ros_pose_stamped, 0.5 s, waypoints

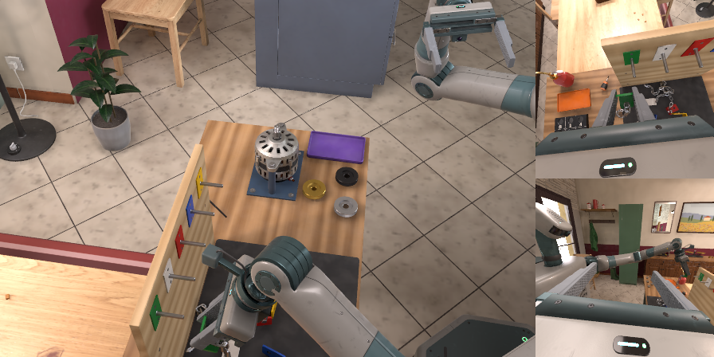R 382 -129 538, -16 98 -7, 98 15 -13, 128. L 807 423 314, 51 2 -86, 2 -100 -1, 35. Base. Camera 608 865 1203, 13 -67 -73, -98 -19 0
right_pose: {position: {x: 0.3824, y: -0.1291, z: 0.5384}, orientation: {x: -0.509, y: -0.526, z: -0.407, w: 0.547}}
right_gripper: {position: 0.1280}
left_pose: {position: {x: 0.8069, y: 0.4233, z: 0.3142}, orientation: {x: -0.964, y: -0.010, z: -0.267, w: 0.006}}
left_gripper: {position: 0.0348}
base: {forward: 0.0000, left: 0.0000, turn_left: 0.000}

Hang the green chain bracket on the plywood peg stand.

right_pose: {position: {x: 0.3826, y: -0.1303, z: 0.5382}, orientation: {x: -0.508, y: -0.526, z: -0.407, w: 0.547}}
left_pose: {position: {x: 0.8325, y: 0.3960, z: 0.2931}, orientation: {x: -0.964, y: -0.010, z: -0.265, w: 0.005}}
left_gripper: {position: 0.0247}
